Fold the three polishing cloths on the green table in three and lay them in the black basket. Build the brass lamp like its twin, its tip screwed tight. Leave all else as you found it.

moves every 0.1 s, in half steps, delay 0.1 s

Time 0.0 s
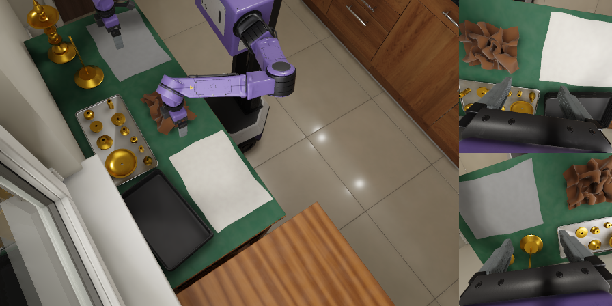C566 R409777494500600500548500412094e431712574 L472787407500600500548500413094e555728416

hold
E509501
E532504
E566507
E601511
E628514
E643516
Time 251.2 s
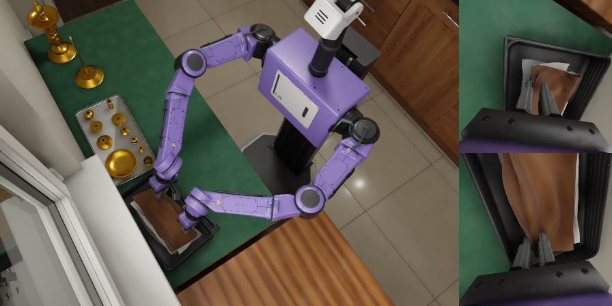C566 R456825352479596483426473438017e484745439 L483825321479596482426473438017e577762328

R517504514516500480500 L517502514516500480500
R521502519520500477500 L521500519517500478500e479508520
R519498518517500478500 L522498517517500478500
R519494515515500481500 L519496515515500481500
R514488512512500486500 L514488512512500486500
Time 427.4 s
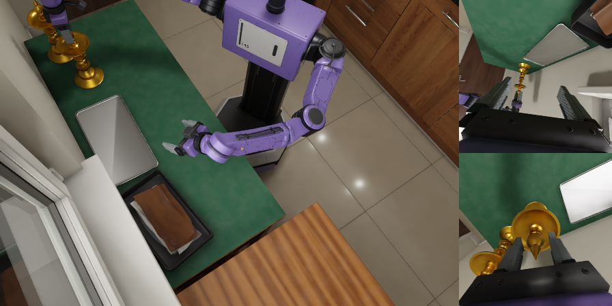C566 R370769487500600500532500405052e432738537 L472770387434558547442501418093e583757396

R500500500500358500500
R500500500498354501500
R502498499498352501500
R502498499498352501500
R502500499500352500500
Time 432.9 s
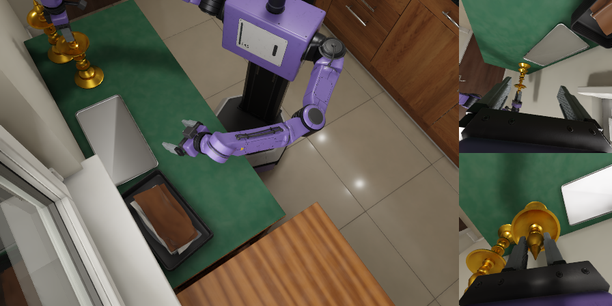C566 R370769487499600500531500405034e433737538 L472770387434558547442501418093e583757396

hold
R502498499500500500518
hold
hold
hold
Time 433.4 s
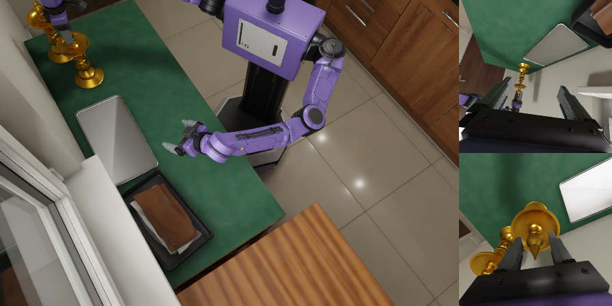C566 R370769486499600500528500404052e433737538 L472770387434558547442501418093e583757396

hold
R498500501500486500500
R498500501500440500500
R500500500500394500500
R502500499500362500500
R500500500498354501500
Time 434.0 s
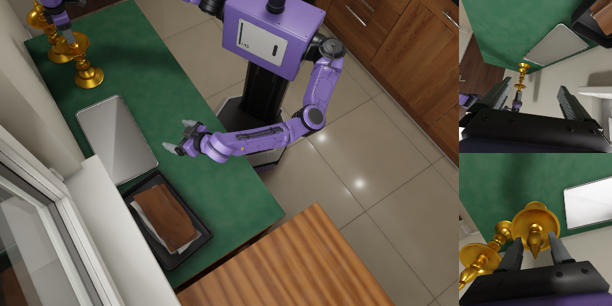C566 R370769486499600500554500416052e433737538 L472770387434558547442501418093e583757396

R500500500498352501500
R501498502498352501500
R501498502500352500500
R502498499500352500500
R500500500500354500500
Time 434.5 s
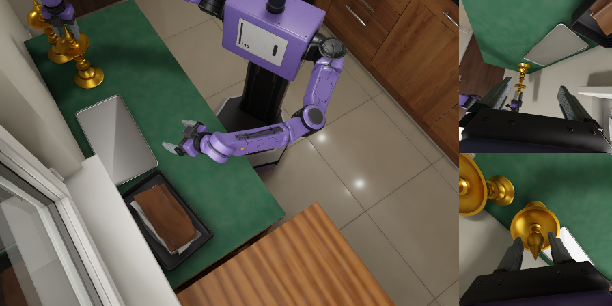C566 R370769487500600498599500512052e433735538 L472770387434558547442501418093e583757396

R502500499498354501500
R500500500498352501500
R501500502498352501500
R501498502501352502500
R500498500500368500500
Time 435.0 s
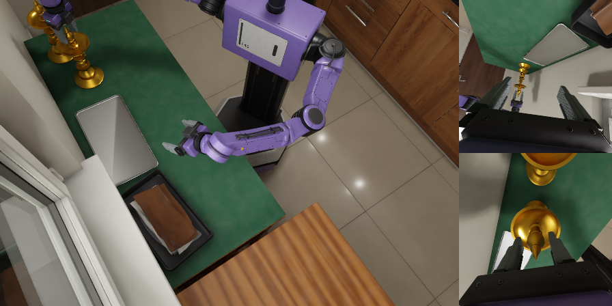C566 R370769486502600499533501595052e434733537 L472770387434558547442501418093e583757396

R500498500500412500500
hold
R500500500498490501500
hold
hold
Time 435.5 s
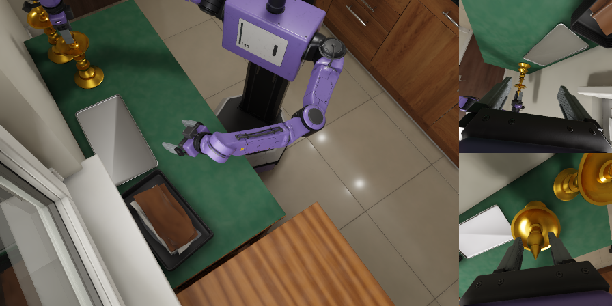C566 R370769487502600500472501596052e434731537 L472770387434558547442501418093e583757396

hold
R502500499500500500492
hold
R501500502500500500492
hold
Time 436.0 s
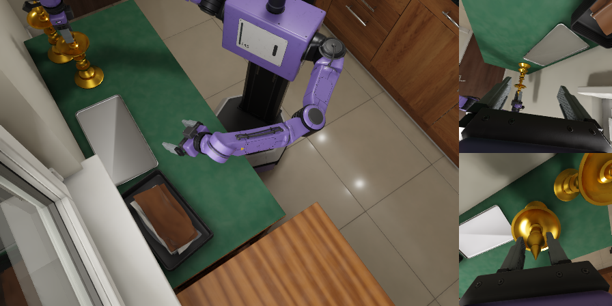C566 R370769486502600499472501596044e434732537 L472770387434558547442501418093e583757396

R500498500500500500492
hold
hold
hold
R500498500500500500492
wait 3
R502500499500510500500
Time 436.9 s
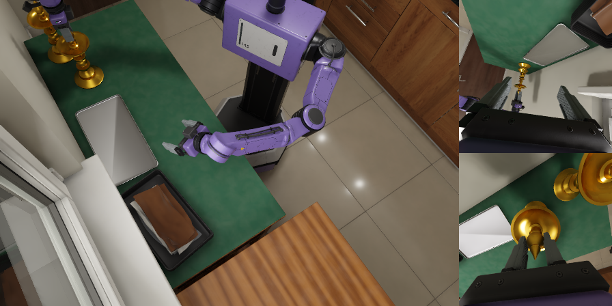C566 R370769487502600499472501596034e434732537 L472770387434558547442501418093e583757396

R502500499500540500500
R502500499500572500500
R502500499500592500500
R502500499502596499500
R500498500502598499500
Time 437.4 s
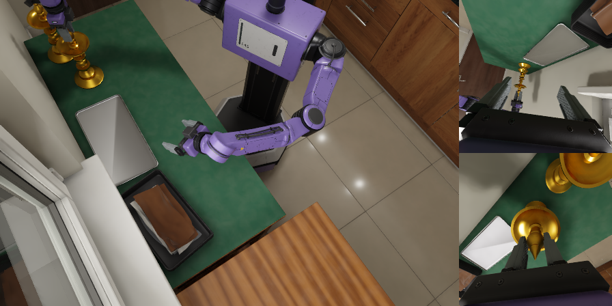C566 R370769487501600499506501600034e434732537 L472770387434558547442501418093e583757396

R500498500502598499500
R500498500500598500500
R500498500500598500500
R500498500500598500500
R500498500500598500500
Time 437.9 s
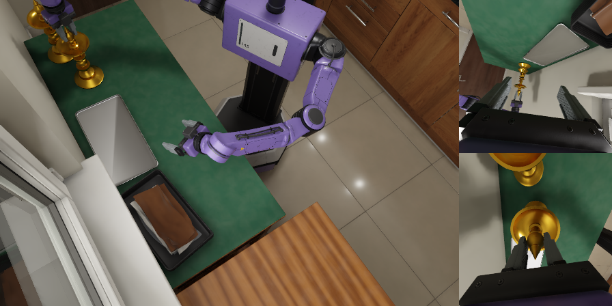C566 R370769486501600498572501569034e434734538 L472770387434558547442501418093e583757396

R500498500500598500500
R500498500502598499500
R500498500502598499500
R502498499502598499500
R503500500500598500500
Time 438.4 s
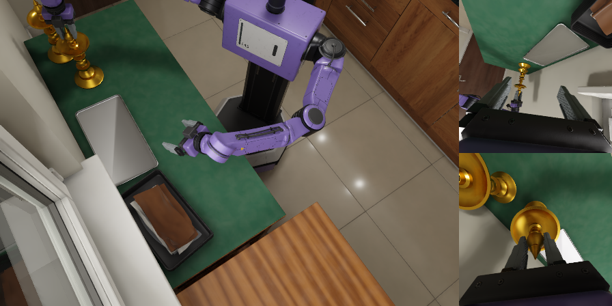C566 R370769486500600499600500502034e433735538 L472770387434558547442501418093e583757396

R503500500500598500500
R503500500500598500500
R500498500500598500500
R500498500500598500500
R500498500500598500500
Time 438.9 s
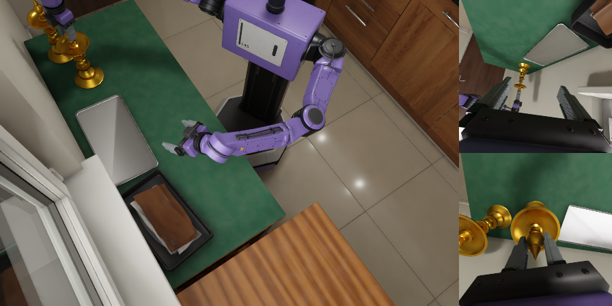C566 R370769486499600499574500433034e433736538 L472770387434558547442501418093e583757396

R500498500500590500500
R500498500500560500500
hold
hold
hold
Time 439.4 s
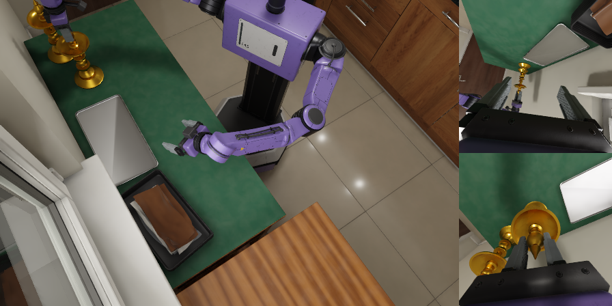C566 R370769487499600500528500404034e433737538 L472770387434558547442501418093e583757396

R500500500500500500518
hold
hold
hold
R500500500500484500500
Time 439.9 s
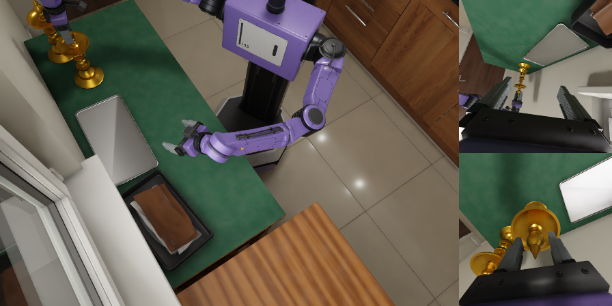C566 R370769487499600500527500404052e433737538 L472770387434558547442501418093e583757396

R503500500500440500500
R503498500500394500500
R503498500500364500500
R500498500500354500500
R500500500500352500500
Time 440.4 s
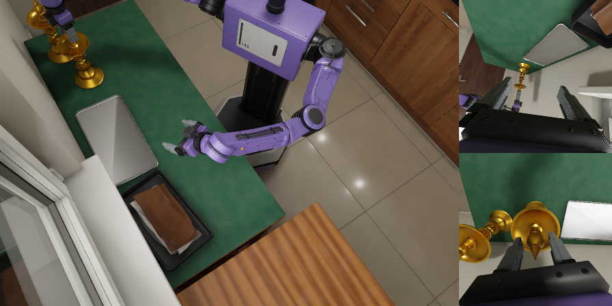C566 R370769487499600499578500438052e433736538 L472770387434558547442501418093e583757396

R500500500498352501500
R500500500498354501500
R500500500500354500500
R500500500500352500500
R502500499500352500500
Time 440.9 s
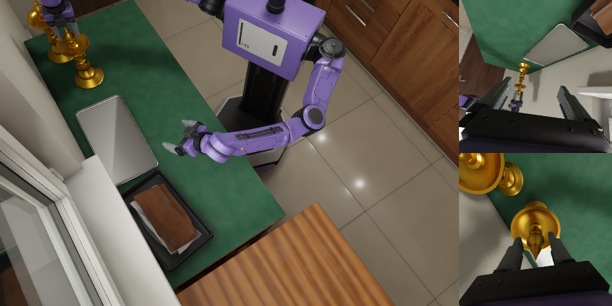C566 R370769487500600499590500543052e434734538 L472770387434558547442501418093e583757396

R502498499498352501500
R501498502498352501500
R501498502500352500500
R500500500500368500500
R500498500500412500500
